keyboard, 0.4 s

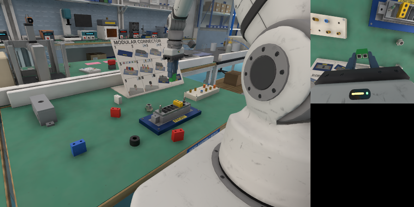R 90 217 807, 0 100 0, -58 0 -81, 35. Base. Camera 346, 2 42 91, 100 -4 0

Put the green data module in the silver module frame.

> a1 r2 s58 q23 x35
